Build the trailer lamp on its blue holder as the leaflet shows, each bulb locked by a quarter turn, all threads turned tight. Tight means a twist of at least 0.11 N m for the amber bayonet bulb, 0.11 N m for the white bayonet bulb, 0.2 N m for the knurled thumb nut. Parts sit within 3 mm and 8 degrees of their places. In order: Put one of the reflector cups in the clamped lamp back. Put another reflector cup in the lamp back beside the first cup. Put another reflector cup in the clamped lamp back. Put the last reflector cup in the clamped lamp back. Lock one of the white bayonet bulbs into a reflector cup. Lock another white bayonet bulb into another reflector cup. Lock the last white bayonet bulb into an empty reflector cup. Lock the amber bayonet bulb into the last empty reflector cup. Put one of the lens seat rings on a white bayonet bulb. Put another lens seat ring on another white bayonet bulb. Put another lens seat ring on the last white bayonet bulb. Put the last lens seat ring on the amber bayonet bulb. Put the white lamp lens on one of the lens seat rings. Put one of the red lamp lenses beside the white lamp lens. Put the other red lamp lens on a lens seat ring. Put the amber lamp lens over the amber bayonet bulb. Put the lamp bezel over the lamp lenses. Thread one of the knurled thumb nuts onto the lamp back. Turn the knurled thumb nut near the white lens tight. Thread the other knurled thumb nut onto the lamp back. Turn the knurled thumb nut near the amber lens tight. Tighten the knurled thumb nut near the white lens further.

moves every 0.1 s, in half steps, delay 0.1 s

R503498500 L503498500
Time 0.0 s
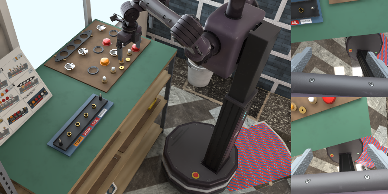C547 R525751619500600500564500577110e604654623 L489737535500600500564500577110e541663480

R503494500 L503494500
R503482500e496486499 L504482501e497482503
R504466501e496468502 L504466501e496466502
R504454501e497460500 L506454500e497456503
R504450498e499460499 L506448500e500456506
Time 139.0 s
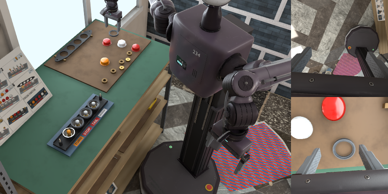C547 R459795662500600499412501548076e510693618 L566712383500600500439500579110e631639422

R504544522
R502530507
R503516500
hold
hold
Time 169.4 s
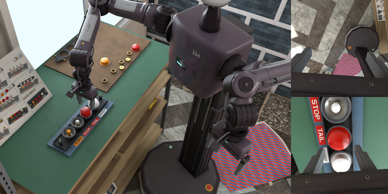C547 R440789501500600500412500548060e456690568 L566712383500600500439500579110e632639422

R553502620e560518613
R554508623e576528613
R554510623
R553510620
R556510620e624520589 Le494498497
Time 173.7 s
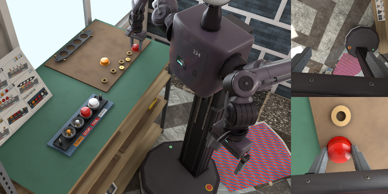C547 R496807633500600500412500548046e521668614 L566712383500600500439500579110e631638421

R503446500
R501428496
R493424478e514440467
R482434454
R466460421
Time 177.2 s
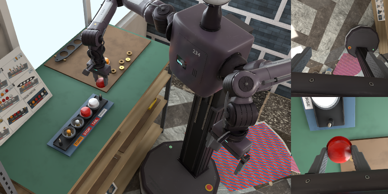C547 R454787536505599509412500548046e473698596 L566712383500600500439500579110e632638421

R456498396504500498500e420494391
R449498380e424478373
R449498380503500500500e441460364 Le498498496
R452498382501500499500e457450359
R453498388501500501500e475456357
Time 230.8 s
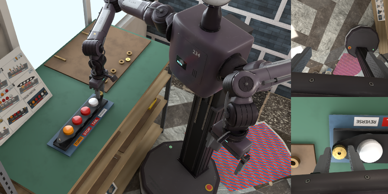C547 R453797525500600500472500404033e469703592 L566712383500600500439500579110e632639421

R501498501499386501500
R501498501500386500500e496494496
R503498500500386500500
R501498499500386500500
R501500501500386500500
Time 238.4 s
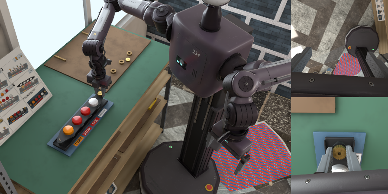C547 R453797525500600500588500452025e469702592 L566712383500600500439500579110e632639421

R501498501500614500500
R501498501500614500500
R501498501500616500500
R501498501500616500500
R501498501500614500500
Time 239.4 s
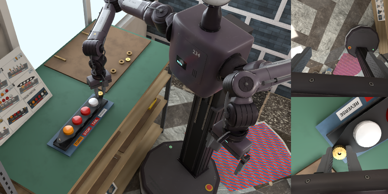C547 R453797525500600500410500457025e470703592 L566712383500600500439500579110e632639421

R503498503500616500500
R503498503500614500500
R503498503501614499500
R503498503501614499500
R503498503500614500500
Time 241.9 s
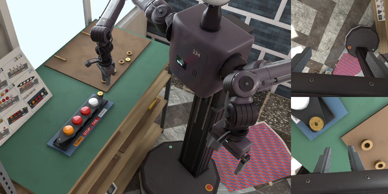C547 R460790540500600500449500586033e482693605 L566712383500600500439500579110e632639421

R531502576500400500500e568456532
R529502572500400500500e567460525
R531502571500400500500e562456518
R532502572500400500500e559452509
R531502571500400500500e553452504
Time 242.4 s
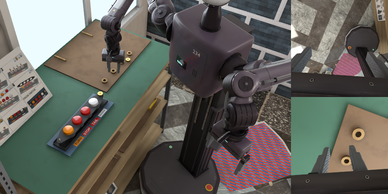C547 R469791564500600500400500499038e502680614 L566712383500600500439500579110e632639421

R531502571500400500500e551454500
R531502573500400500500
R531504576500400500500
R534502582500400500500
R536502586499402501500e532458485
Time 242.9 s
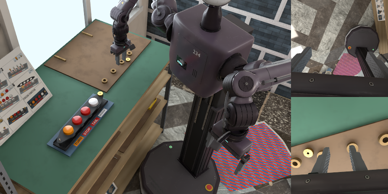C547 R477792585501600500444500417038e515666613 L566712383500600500439500579110e632639421

R538508590499416501500e525468487
R536516589501434501500e508480491
R525532560501462501500e490506502
R513548525
R505546507
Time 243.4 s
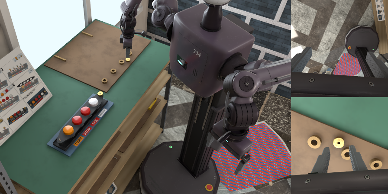C547 R485796604500600500499500400038e518659610 L566712383500600500439500579110e632639421

R501530501
R500514500
hold
hold
hold
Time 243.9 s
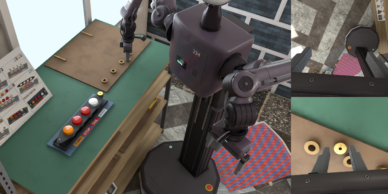C547 R485804605500600500500500400038e514665612 L566712383500600500439500579110e632639421

R503508500
R503516500
R501520499
R503518500
R504510498
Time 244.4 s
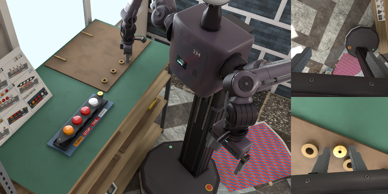C547 R485808605500600500500500400038e512667613 L566712383500600500439500579110e632639421

R503502500
hold
R503498500500500500482
hold
hold
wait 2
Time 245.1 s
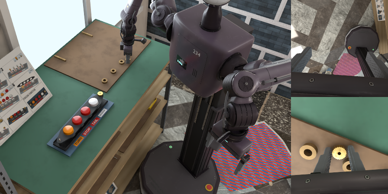C547 R485808605500600500500500400033e511668613 L566712383500600500439500579110e632639421

hold
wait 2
R503486500
R501468499
R493448481e534468492
R484434458500498500500
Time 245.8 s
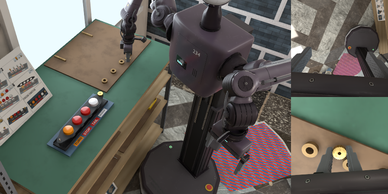C547 R485805605500600500500500400026e513665612 L566712383500600500439500579110e632639421

R469444429500488500500
R456462402500476500500
R447480385500464500500e451530504
R444488380499454499500e434550505
R442490381499448499500e421564502
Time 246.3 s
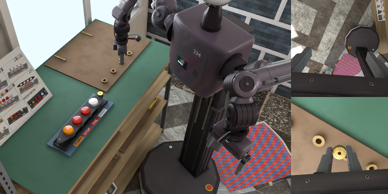C547 R476793583500600500517500401026e511663611 L566712383500600500439500579110e632639421

R444490380500442500500e412576494
R445490378500440500500
R447490380500438500500
R445490378499434501500
R447490383499436501500
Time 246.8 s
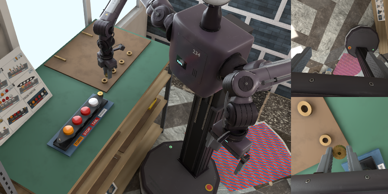C547 R461790552501600500562500422026e487685607 L566712383500600500439500579110e632639421

R459492407501450501500
R472494432501462501500
R476494443500466500500e460536451
R477494445500468500500e459516447
R469494429499462501500e451500432
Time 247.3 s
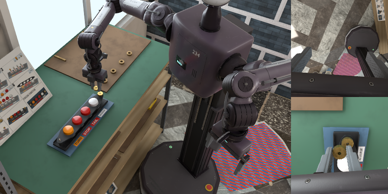C547 R448788524500600500593500464026e470705592 L566712383500600500439500579110e632639421

R458492409499450501500e444494412
R449490392500442500500e443492393
R448490384500440500500e448480378
R447488380499440501500e457458371
R447488380499442501500e470444360
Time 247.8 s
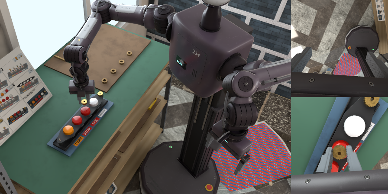C547 R436787498501600500599499512026e456703566 L566712383500600500439500579110e632639421

R448488381499446501500e488444355
R447488383499450501500e507452345
R447492391499460501500
R452500404499472501500
R469514429499484501500e543522386
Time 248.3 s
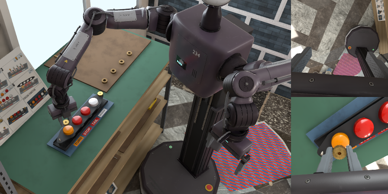C547 R420784465501600501582499558026e454691526 L566712383500600500439500579110e633639421

R487520461e531518429
R497518489499498501500
R500510503
hold
hold
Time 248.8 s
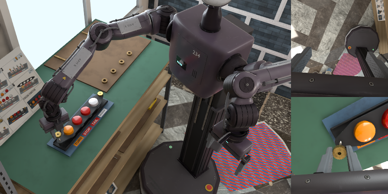C547 R415788454499600500577500564026e461694510 L566712383500600500439500579110e633639421

hold
R504500504
hold
R503500505
R503500505
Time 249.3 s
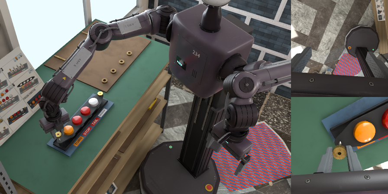C547 R415788454500600500577500564026e461694510 L566712383500600500439500579110e633639421

R503504505
R503508505
R502510504
R502510504
R503510503
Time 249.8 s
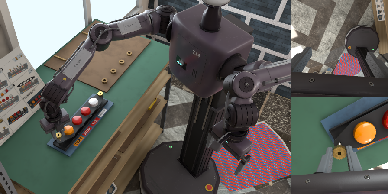C547 R415789454500600500577500564026e461695509 L566712383500600500439500579110e633639421

R502508504
R503508505
R503510505
R503510503
R503510503
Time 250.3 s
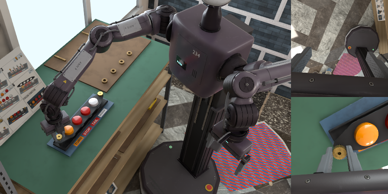C547 R415793454500600500577500564026e461697509 L566712383500600500439500579110e633639421

R502510504
R502498504
hold
hold
hold
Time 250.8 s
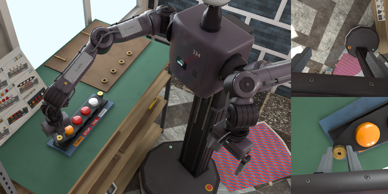C547 R416794454500600500577500564026e462698508 L566712383500600500439500579110e633639421

hold
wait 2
R502496504
R502494504
R500494506
R502496507
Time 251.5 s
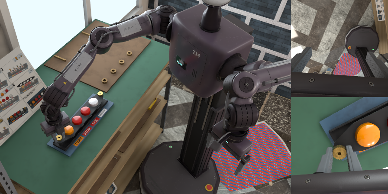C547 R415794454500600500577500564026e461698508 L566712383500600500439500579110e633639421

R502502507
R503506505
R502510504
R502510504
R502506504
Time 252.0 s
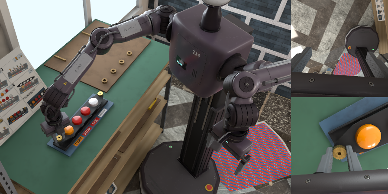C547 R415795454500600500577500564026e462699508 L566712383500600500439500579110e633639421

R502502504
hold
hold
R502500504500550500500
R502500504500598500500
R502500504500614500500
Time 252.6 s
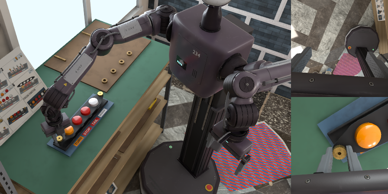C547 R415796454500600500586500551026e462700508 L566712383500600500439500579110e633639421

R502500504499616501500
R503500503499616501500
R503500503500614500500
R503500503500614500500
R503500503499614501500e501504499
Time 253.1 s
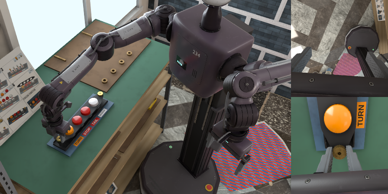C547 R415796454500600500590500457026e463705506 L566712383500600500439500579110e632639421

R503500503499614501500
R503500503500614500500e507502493
R503500503500616500500
R503500503500614500500e508502491
R503500503500614500500
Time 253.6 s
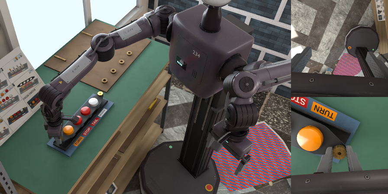C547 R416796454500600500502500400026e463706507 L566712383500600500439500579110e632639421

R501500501500614500500e508500488
R501500501499616501500
R501500501499614501500e504504493
R500500503500614500500e512500484
R500500503500614500500
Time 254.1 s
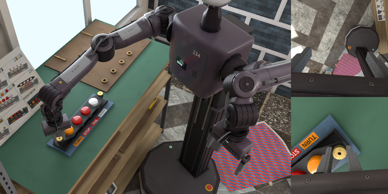C547 R415796454500600500411500454026e463706506 L566712383500600500439500579110e632639421

R500500503499614501500e504510493
R500500503499614501500e501504496
R500500503499614501500e503502494
R500500503499616501500e503502494
R500500503499616501500e503502494
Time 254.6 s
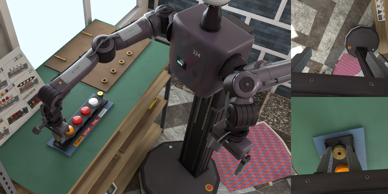C547 R415796454500600501418500558026e464706505 L566712383500600500439500579110e632639421

R500500503500606500510
R500500503500566500507e505500491
R500500503499522501500e497498503
hold
R503500505500492500500
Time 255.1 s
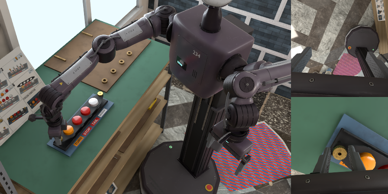C547 R415796454500600501489499599034e464706505 L566712383500600500439500579110e632639421

R506496505500452500500
R507494504499410501500
R506496505499394501500
R503500508500392500500
R503498505500390500500
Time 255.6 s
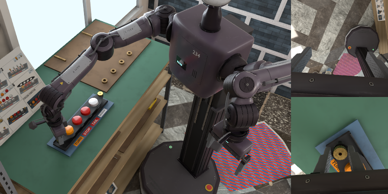C547 R415796454500600500438500578033e463704507 L566712383500600500439500579110e633639421

R504498504500390500500
R503498505500390500500e501480496
R503498505500390500500
R503496505500390500500e505494494
R502498504500392500500e507506490
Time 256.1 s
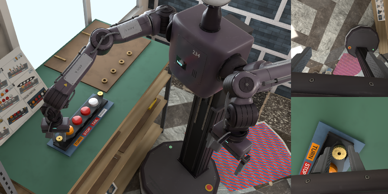C547 R415796454500600500401500483033e462699508 L566712383500600500439500579110e633639421

R502498504500392500500e507506493
R502498504500390500500
R502498504500390500500e507504493
R503498503500390500500e507510493
R504500504500390500500e507510495
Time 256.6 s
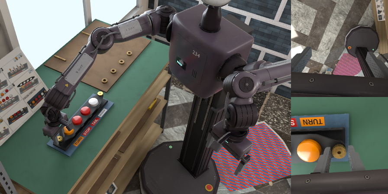C547 R415796454500600500466500406033e462698507 L566712383500600500439500579110e633639421

R502498504499390499500e507506495
R500498506499390499500e505504494
R502498504499390501500e500504494
R502498504499390501500e503504497
R503500505500390500500e505506494
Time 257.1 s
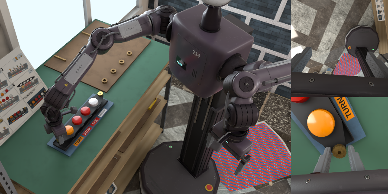C547 R415796454500600500566500425033e462698508 L566712383500600500439500579110e633639421

R503498503500390500500e505506488
R503496503500390500500e505504491
R503498505500390500500e504504496
R502498504500398500487e505506491
R502498504500438500500
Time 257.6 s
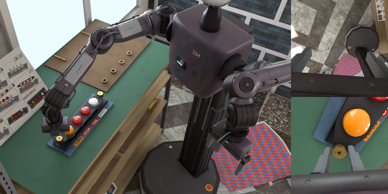C547 R415796454500600500598500521033e462698508 L566712383500600500439500579110e633639421

R503500505500478500500
hold
R502498504
hold
R502498504500508500500
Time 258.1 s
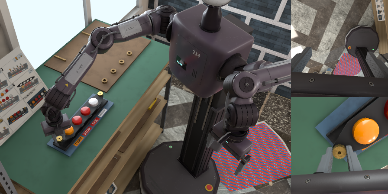C547 R415796454500600500588500548026e462698508 L566712383500600500439500579110e633639421

R502498504500548500500
R502498504500590500500
R502498504500608500500
R502498504499610501500
R502498504499610501500
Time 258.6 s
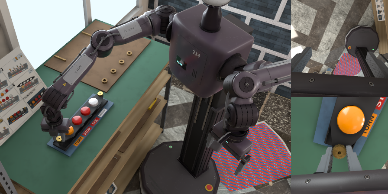C547 R415796454500600501600500492026e462701507 L566712383500600500439500579110e633639421

R502498504500610500500
R502498504500610500500
R502498504499610501500
R502498504499608501500e503506497
R503498503499608501500
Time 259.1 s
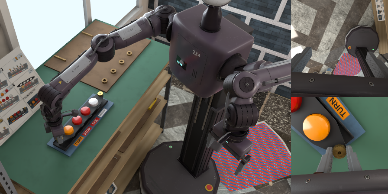C547 R415796454500600500542500409026e463706506 L566712383500600500439500579110e633639421

R503498503500610500500e507500490
R503498503500610500500
R503498503499610501500e503502494
R503498503499610501500e501500496
R503498503500610500500e507502493
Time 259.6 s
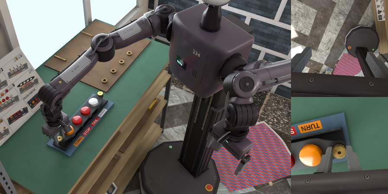C547 R415796454500600500441500419026e463706506 L566712383500600500439500579110e633639421

R503498503500610500500
R503498503499610501500e502502491
R503498503499610501500e501498496
R503498503499610501500e501500493
R501498501499610501500e504502493
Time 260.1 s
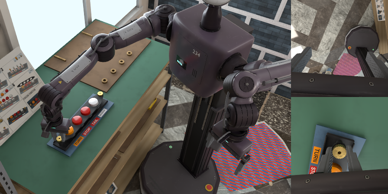C547 R415796454500600501401500512026e463706506 L566712383500600500439500579110e633639421

R501498501499610501500
R501498501499610501500e505504491
R500498503497610500500e500498494
R500498503497604500500
R500498503500564500500
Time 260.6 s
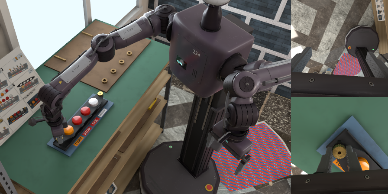C547 R415796454500600500471500596026e464706506 L566712383500600500439500579110e633639421

hold
R500498503499502501500
hold
hold
R503498505500500500500
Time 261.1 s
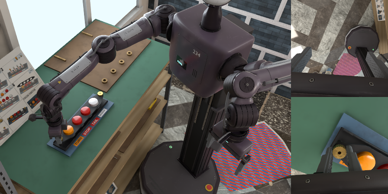C547 R415796454501600501490499599026e464707505 L566712383500600500439500579110e633639421

hold
hold
hold
R503498505500500500500
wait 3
R503498505500500500510
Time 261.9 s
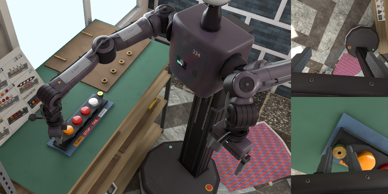C547 R415796454501600501490499600026e465707505 L566712383500600500439500579110e633639421

R503498505500500500507
hold
hold
R505498507500498500500
R504498504499470501500
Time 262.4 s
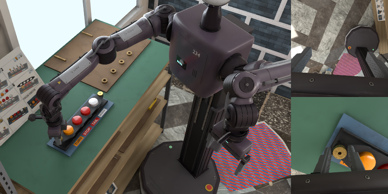C547 R415796454501600501491499600033e465707504 L566712383500600500439500579110e633639421

R503498505499430501500e492486509
R503498505499404501500
R503498505500394500500
R504498504500392500500
R504498504500392500500
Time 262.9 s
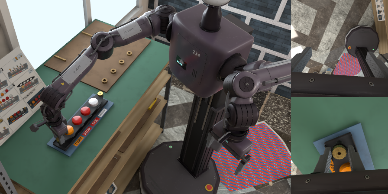C547 R415796454500600500423500564033e463703507 L566712383500600500439500579110e633639421

R503498505500392500500
R502498504500390500500
R503498505500390500500
R504498504500390500500e502496491
R502498504500390500500e507506493
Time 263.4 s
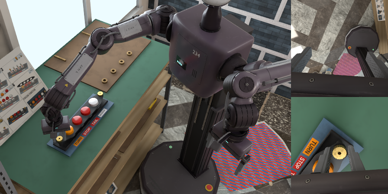C547 R416796454500600501406500465033e462698507 L566712383500600500439500579110e633639421

R502500504499390499500e504508490
R502498504500392500500e504506490
R502498504499390501500e500504494
R502500504500390500500e507506495
R502498504500390500500e507506493
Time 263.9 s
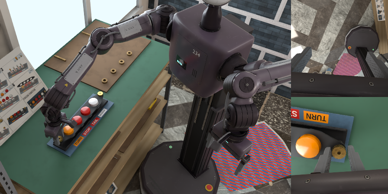C547 R415796454500600500485500401033e462698508 L566712383500600500439500579110e633639421

R503496503500390500500e507506493
R503498505500390500500e505504494
R503500505500390500500e504506496
R502498504499390499500e505506494
R502498504499390499500e504506493
